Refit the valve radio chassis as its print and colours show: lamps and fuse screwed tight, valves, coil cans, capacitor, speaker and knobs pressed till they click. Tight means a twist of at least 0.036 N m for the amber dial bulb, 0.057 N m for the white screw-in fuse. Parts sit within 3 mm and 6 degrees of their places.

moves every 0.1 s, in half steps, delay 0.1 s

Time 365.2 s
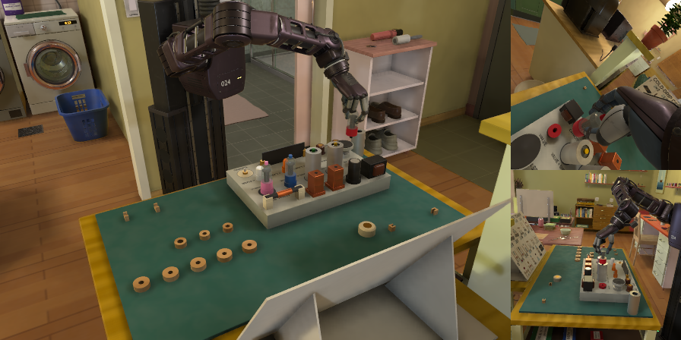C530 R562614513499600500567500426019t513524604i520555605m505557605r492536547l482535543e489549499

R521574522t501520493i499491497m500490496
R508566512
R502544504500500500500
R500520503t501513496i499495498m500493497
Rm500492497
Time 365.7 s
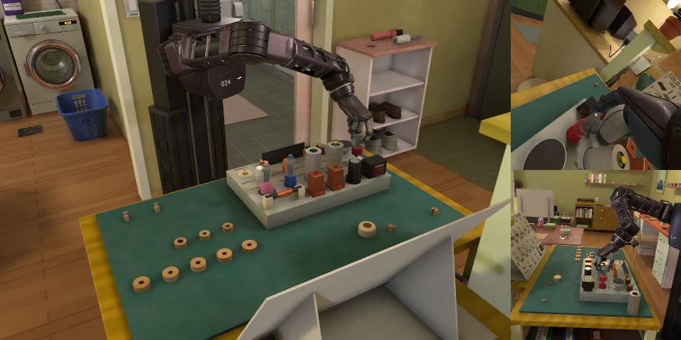C530 R566628515500600500567500426019t513524604i520555605m505557605r492536547l482535543e495558501

hold
Rt501516495i499493498
Rt501517494i499492498m500491496
R499498502t501518494m500490496
R496498502
hold
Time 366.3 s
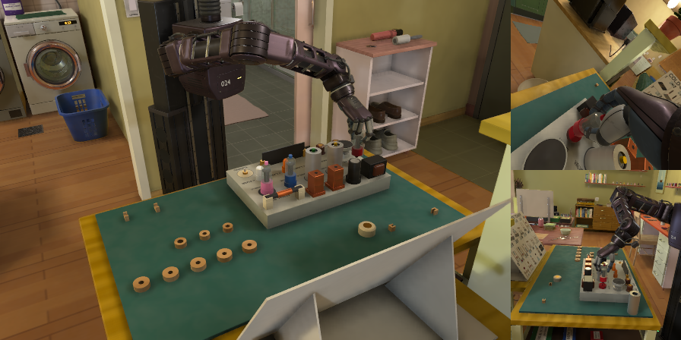C530 R566628515500600500567500426019t513524604i520556605m505557605r492536547l482535543e495558501

hold
hold
R497508500497500500500
R494516498494500501500
R496516499494500501500
